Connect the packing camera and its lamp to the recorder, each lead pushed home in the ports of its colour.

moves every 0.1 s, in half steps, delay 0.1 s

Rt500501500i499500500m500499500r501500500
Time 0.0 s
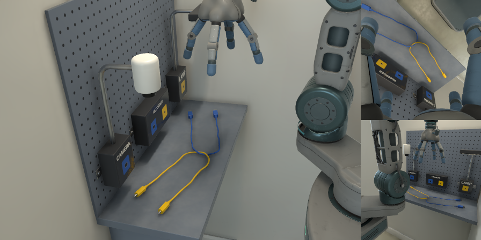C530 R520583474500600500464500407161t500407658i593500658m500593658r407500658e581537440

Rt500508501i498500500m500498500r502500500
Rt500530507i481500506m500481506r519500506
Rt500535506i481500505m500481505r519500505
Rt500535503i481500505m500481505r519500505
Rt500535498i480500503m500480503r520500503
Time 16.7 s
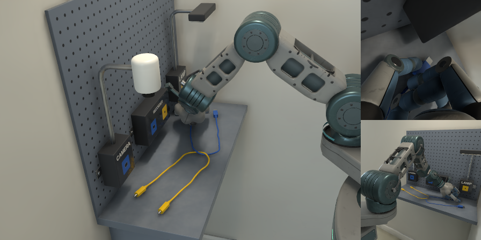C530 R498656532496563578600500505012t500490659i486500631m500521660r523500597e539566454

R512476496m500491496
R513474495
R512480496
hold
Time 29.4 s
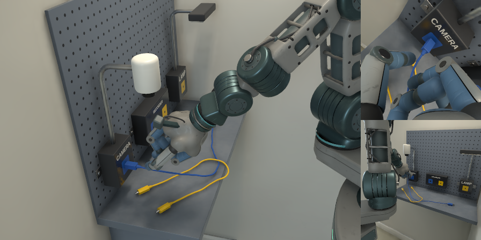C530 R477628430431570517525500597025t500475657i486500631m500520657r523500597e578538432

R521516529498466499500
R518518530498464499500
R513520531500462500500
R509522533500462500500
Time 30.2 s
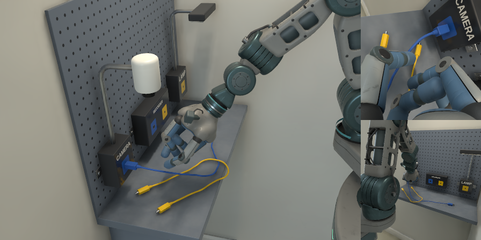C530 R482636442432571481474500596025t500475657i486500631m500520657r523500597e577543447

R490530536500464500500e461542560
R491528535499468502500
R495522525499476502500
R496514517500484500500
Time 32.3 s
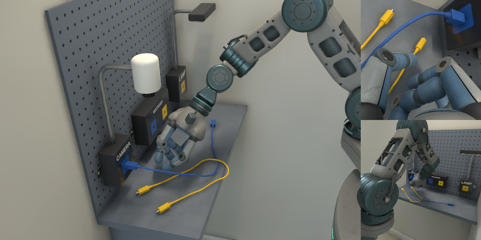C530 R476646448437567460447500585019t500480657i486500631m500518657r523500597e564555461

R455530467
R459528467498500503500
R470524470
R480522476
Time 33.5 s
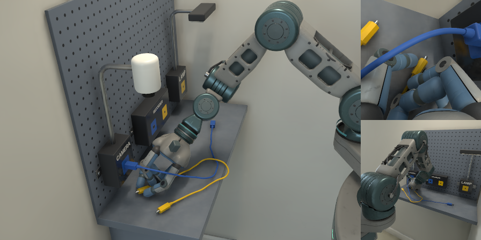C530 R466657438435563458447500585019t500480657i486500631m500518657r523500597e551562460

hold
Ri494500494
Ri494500493
Ri493500492
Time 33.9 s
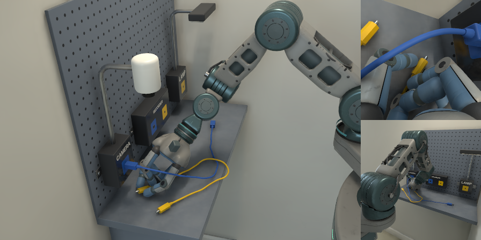C530 R465657438435563458447500585019t500480657i485500631m500518657r523500597e551562460

Ri495500494
Ri498500498
Rt500507501i499500499m500495500
Rt500508500
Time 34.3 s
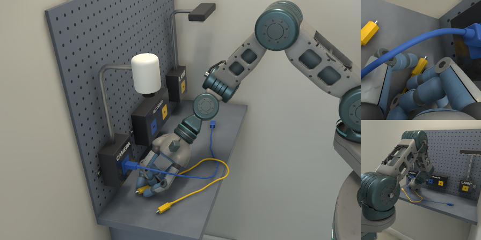C530 R465657438435563458447500585018t500480657i485500630m500518657r523500597e551562460

Rt500507501m500495500
Rt500511498m500494499
Rt500511497m500493498
Rm500492497
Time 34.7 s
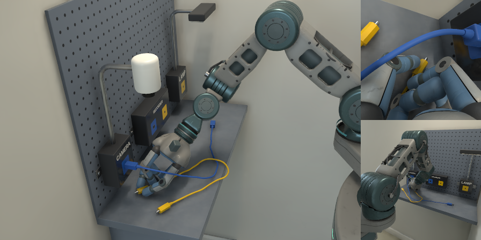C530 R466656438435563458446500584010t500487660i486500631m500516659r523500597e552562460

Rt500507496m500490496
hold
hold
hold
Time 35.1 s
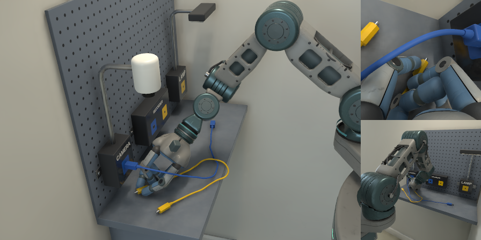C530 R465656438434563458446500584010t500487659i486500631m500516659r523500597e552562460

R500502500
R502496501
R506486499t500507497
R511476498
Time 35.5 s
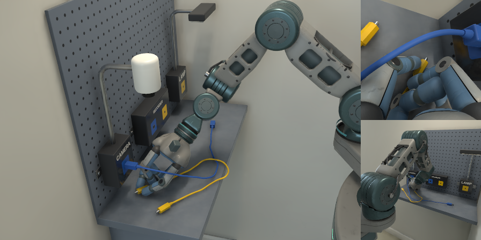C530 R466656438435563458447500585010t500487659i486500631m500516660r523500597e552561459

R513474495m500489495
R512480496
R508490498
R503496499
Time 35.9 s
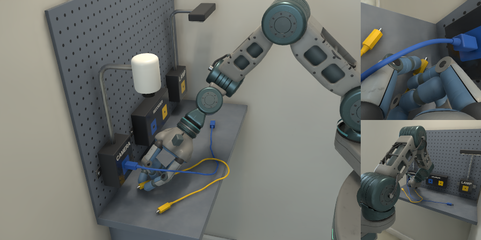C530 R468651438434563458447500585010t500488659i486500631m500516660r523500597e556558458

hold
hold
hold
R508496506500502500500
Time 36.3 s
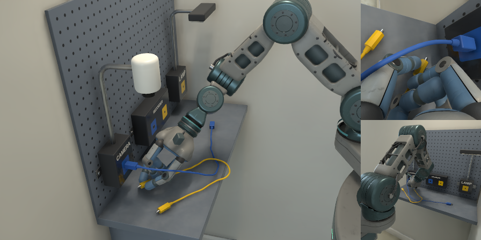C530 R468651438434563458447500585010t500488659i486500631m500516660r523500597e556558458

R517492514
R530484528500504500500
R539478539500506500500
R543470551501508498500
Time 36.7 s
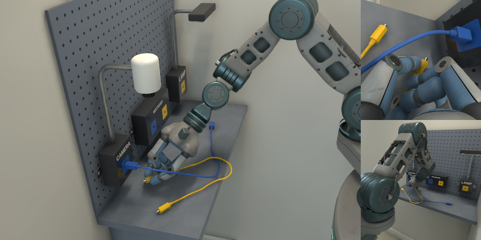C530 R474648443433563461449500586010t500488659i486500631m500516660r523500597e562555460

R541464560499512497500
R538460565499516497500
R533456569499520497500
R530454569499520497500
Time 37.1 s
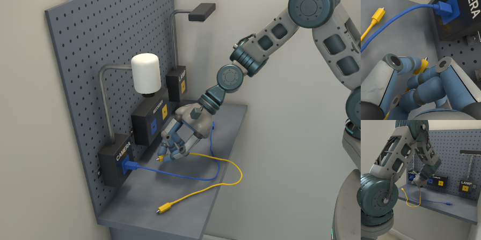C530 R482640456430564468459501591010t500488659i486500631m500516660r523500597e574549461

R532456570499520497500e558482496
R531460572501522498500
R531466575502526497500
R529476578501528496500
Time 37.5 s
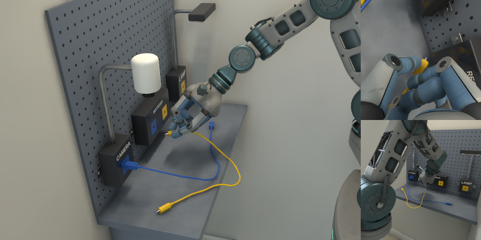C530 R489631472427566480475501597010t500488659i486500631m500516660r523500597e584546460

R528484580501530496500
R528488583501532496500
R528490580501532496500
R527490581501532496500
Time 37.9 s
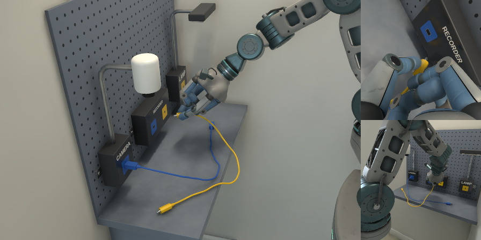C530 R495628490427568497498502600010t500488659i486500631m500516660r523500597e590544459

R527492581499532497500
R525500583501528498500
R524506585502522497500
R522510585502518497500
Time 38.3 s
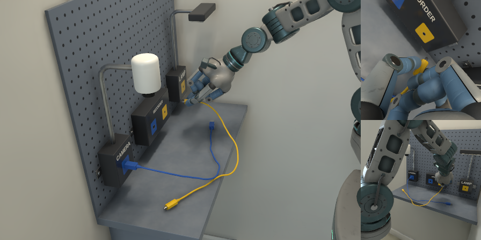C530 R501628508429569512517501598010t500488659i486500631m500516660r523500597e591544461

R522514585501518498500
R523516584501516498500e499520536
R521514582501516498500e499522536
R519512581501516498500
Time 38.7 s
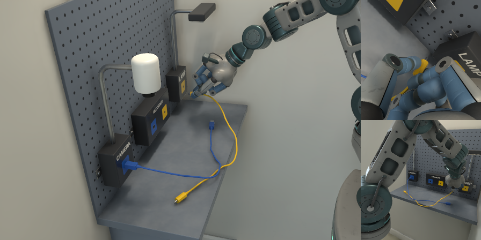C530 R505631526432570520529501596010t500488659i486500631m500516660r523500597e591548468

R512512574501514498500
R499510558500510500500
R490506539500506500500
R484502520
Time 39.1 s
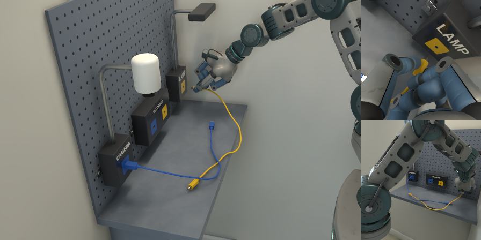C530 R506633539434571525536501593010t500488659i486500631m500516660r523500597e588552475

R484500509
hold
R497498501500502500500
hold
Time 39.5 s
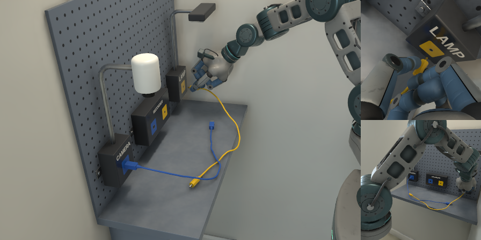C530 R504633540434571526537501593010t500488659i486500631m500516660r523500597e586553475

R500500500
hold
hold
hold
R502500501
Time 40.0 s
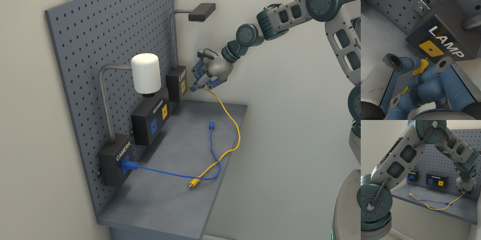C530 R504633540434571526537501593010t500488659i486500631m500516660r523500597e586553475

hold
hold
hold
R496498502500498500500
R492498502500496500500
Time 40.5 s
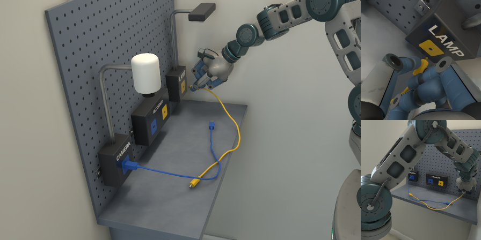C530 R504633540434571525537501593010t500488659i486500631m500516660r523500597e586553476

R486500503500494500500
R483500503500494500500
R485500504
R488498504500498500500
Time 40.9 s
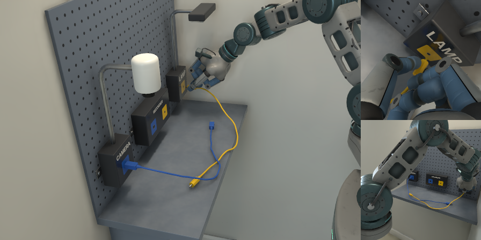C530 R501633541433571523534501594010t500488659i486500631m500516660r523500597e584555477

R492498502
hold
R497500501
hold
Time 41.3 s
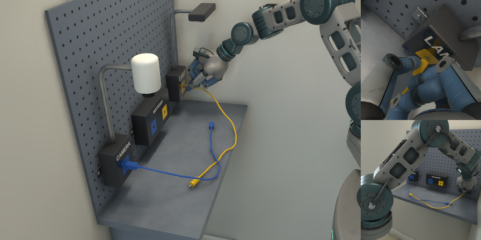C530 R500633541433571523533501594010t500488659i486500631m500516660r523500597e584555478

hold
hold
Rt500518488i495500492m500483491
Rt500519487
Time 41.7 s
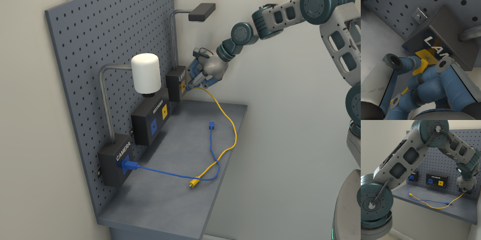C530 R500633541433571523533501594009t500489658i486500630m500516660r523500597e584555478

Rt500518488
R500500500t500514492m500479490
Rt500511494m500477489
hold
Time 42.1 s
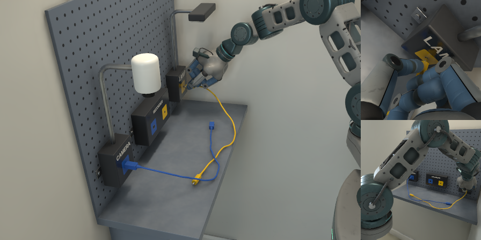C530 R500633541433571523533501594008t500493655i484500627m500520661r523500596e584555478

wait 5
R498500499
hold
hold
R495500494
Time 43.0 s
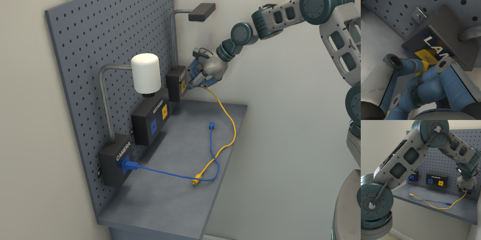C530 R500633541433571523533501594008t500493656i484500627m500520661r523500596e584555478

R490502490
R487502491
R485500494
R483500496
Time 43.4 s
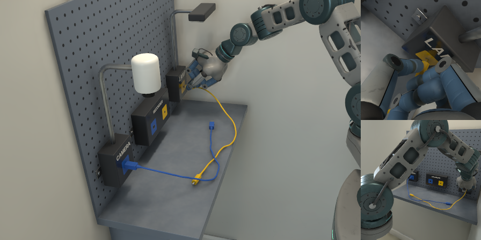C530 R499633541434571524534501594008t500493655i484500627m500520661r523500596e583555477

R483500496
R482500495
R483500493
R485500494
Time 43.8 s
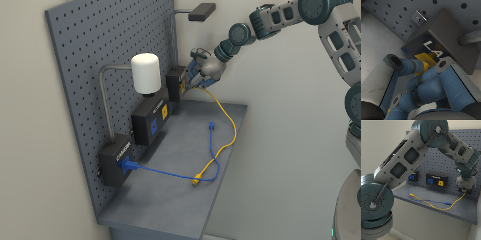C530 R498633541434571524534501594008t500494655i484500627m500520661r523500596e582555477

R486500495
R489500495
R492500494
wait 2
Rt500487501m500504500
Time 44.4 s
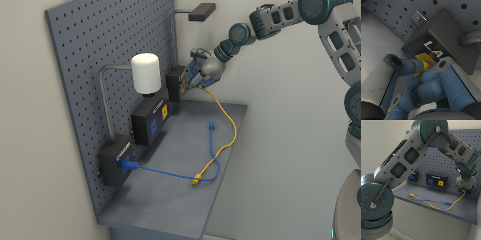C530 R498633541434571524534501594008t500494655i484500627m500520661r523500596e582555477

Rt500489498m500506500
Rt500489498m500508501
Rt500484501m500507501
R503500502t500488504m500502501
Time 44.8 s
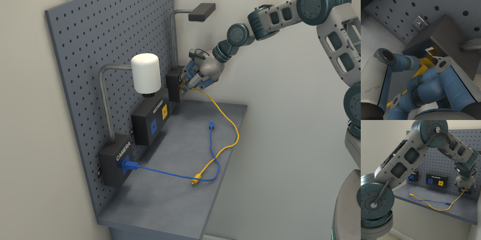C530 R497633540433571523533501594025t500482653i484500627m500526661r523500596e581555477

Rt500492504m500498501
R503500502t500499502m500493500
Rt500502501m500496498
Rt500503500m500502498
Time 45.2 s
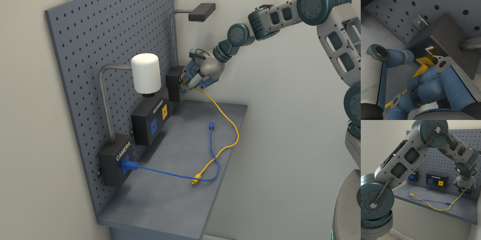C530 R497633540433571523533501594033t500472658i484500627m500524662r523500596e582555477

Rm500507499
Rt500502500m500504499
R498500499m500500498
Rt500501500m500498497
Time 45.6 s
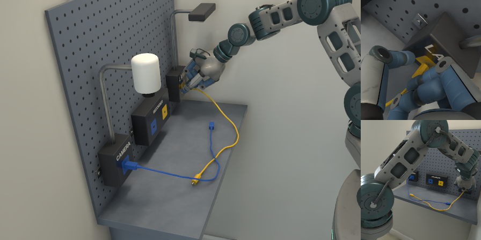C530 R498633540433571523533501594034t500475658i484500627m500528660r523500596e582555477

R502502497
R509502497m500500499
R518502498
R521504498
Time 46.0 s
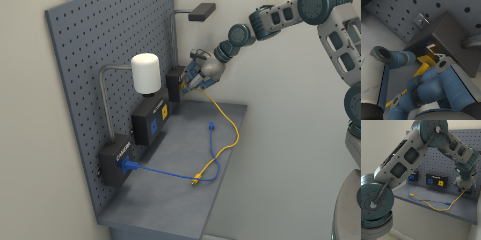C530 R499634540433571523533501594032t500475658i484500627m500526658r523500596e583555477

R524506497502498501500
R524506497
R521504498
R512502496
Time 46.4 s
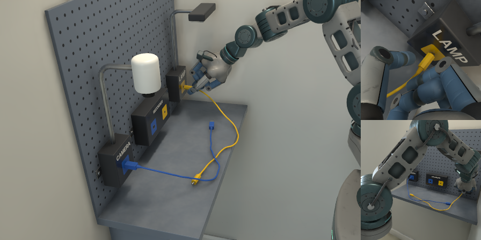C530 R504635539433570523533500595032t500475658i484500627m500526658r523500596e586554477

hold
R503500499
hold
hold
Rt500511500m500492501
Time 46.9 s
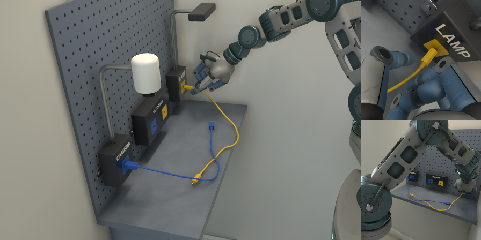C530 R505635539433571523532500595032t500475658i484500627m500526658r523500596e587554477

Rt500513500
hold
Rm500492500
Rm500492499
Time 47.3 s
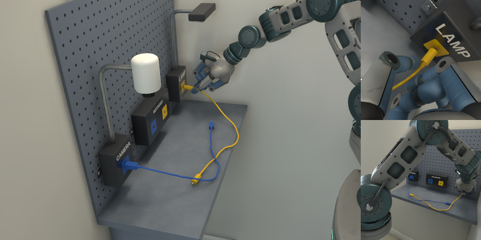C530 R505635539433571523532500595013t500487658i484500627m500519659r523500596e587554477

Rm500492499
hold
hold
Rt500502499m500496499
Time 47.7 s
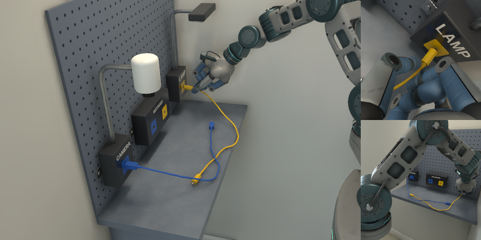C530 R505635539433571523532500595004t500488658i484500627m500510658r523500596e587554477

Rm500495498
Rm500494498
Rt500503498m500493497
Rt500504498m500493496
R498498503
R495496507
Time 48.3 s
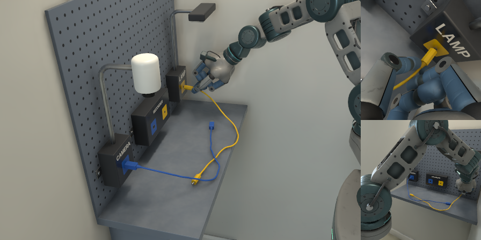C530 R505635539433571523532500595003t500488658i484500627m500509658r523500596e587554477

R493496507
R487496505
R481498504t500501500m500501500
R478498504
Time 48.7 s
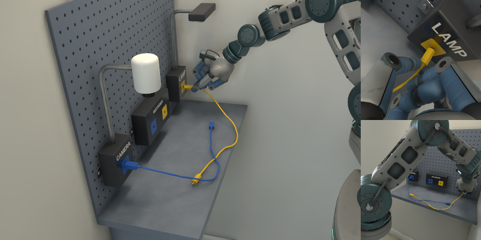C530 R504634540433571523533500594003t500488658i484500627m500510657r523500596e586554477

R476500503
R473498504m500498500
R471498504m500496500
R471500504m500495500
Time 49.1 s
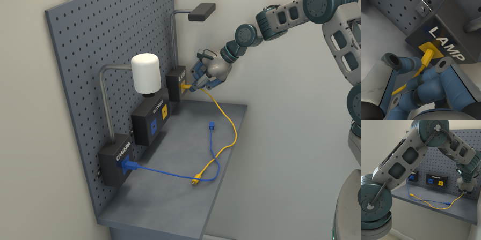C530 R503635541434571523533501594003t500488658i484500627m500511658r523500596e585555478

hold
R474500502m500500499
R481500499m500500498
R489500498t500504499m500502499
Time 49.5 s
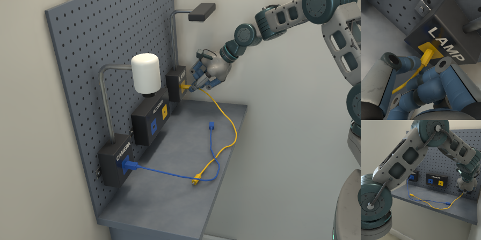C530 R503634541434571523533501594004t500488658i484500627m500510658r523500596e585555478

R497500498t500504499m500500498
R501498498m500497498
R503498499t500502499m500494498
R504500501
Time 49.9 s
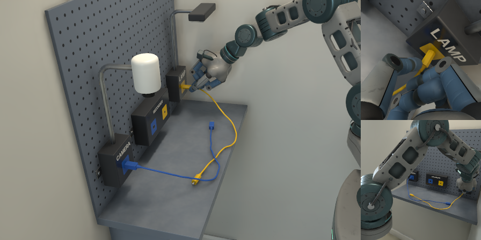C530 R503634540433571523532500595004t500490657i484500627m500513658r523500596e585554477

R504500501
hold
Rt500499500m500495499
Rt500498500m500493498
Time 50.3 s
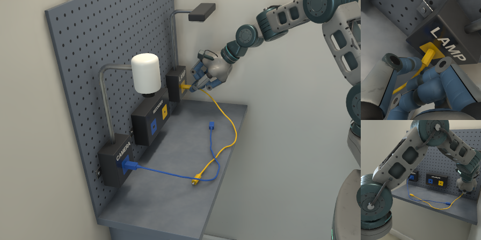C530 R503635540433570523532500595004t500488658i484500627m500512658r523500596e586554477

Rt500490499i499500502m500501499
Rt500489498m500508500
Rt500488498m500508500
R498498499t500497500m500508500
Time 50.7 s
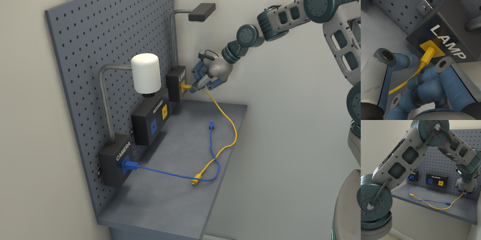C530 R504635540433571523532500595020t500477656i486500631m500516658r523500597e586554477

Rt500502502m500503500
R498500499t500504501m500500499
R498500499m500499500
hold
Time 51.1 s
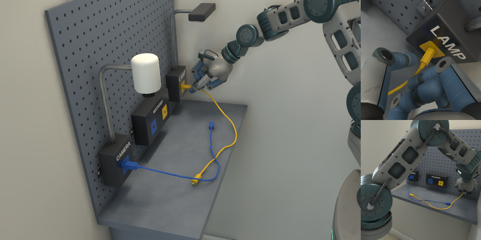C530 R503634540433571523532500595020t500479657i486500631m500518658r523500597e586554477

Rt500501500
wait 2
R506494499
R513486495
R530474489
R542466481500496500500
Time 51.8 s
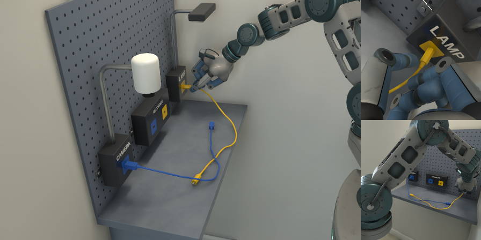C530 R505633540433571523532500595019t500480657i486500631m500518658r523500597e588552475

R546468468500490500500e546482478
R540478452498482499500e544486482
R526494438498472499500
R513504431500464500500
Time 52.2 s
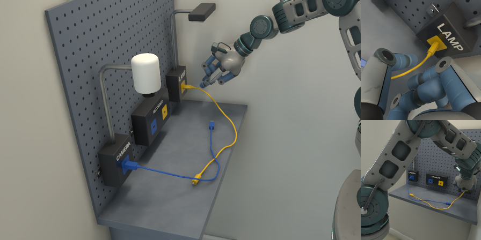C530 R514627531431571517524500597019t500480657i486500631m500518658r523500597e597548471

R504514427500462500500
R504514427500460500500
R503514425498460499500
R505512426498460499500
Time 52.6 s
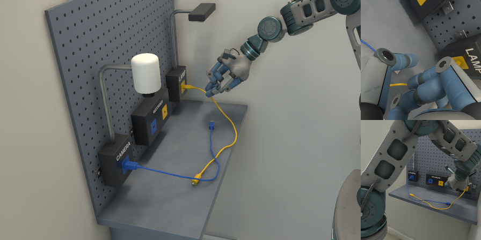C530 R515629515429571498496499600019t500480657i486500631m500518658r523500597e599549471

R503512425497460501500
R501514425499460502500
R497516427500462500500
R493518429498462499500
